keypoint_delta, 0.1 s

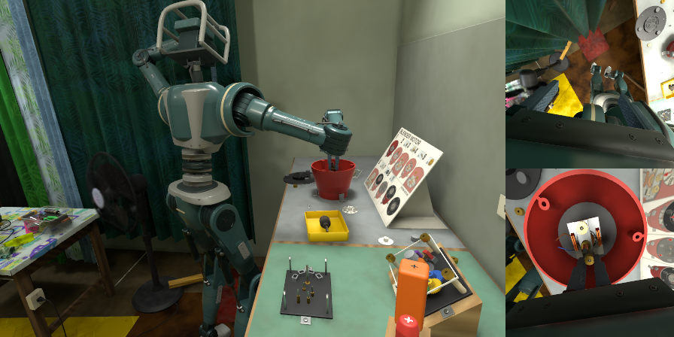R 308 400 1190, -1 100 0, 98 1 -18, 16. L -224 18 1496, 0 100 0, 69 0 -72, 110. Base. Camera 541, -2 30 95, 100 8 0

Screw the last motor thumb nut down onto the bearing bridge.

R500500500508500501492500499 L500500500 B500500500
